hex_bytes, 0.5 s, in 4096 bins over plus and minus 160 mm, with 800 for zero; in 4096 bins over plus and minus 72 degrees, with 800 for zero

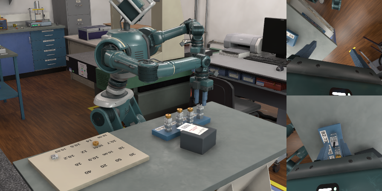R 273 566 1560, 0 100 1, 66 1 -75, 36. L 297 469 1877, 0 100 0, 41 0 91, 110. Base. Camera 678, 0 32 95, 100 1 0

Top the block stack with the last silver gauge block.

43B74858D7FF7EF80FAB8800800800800800800000800800800
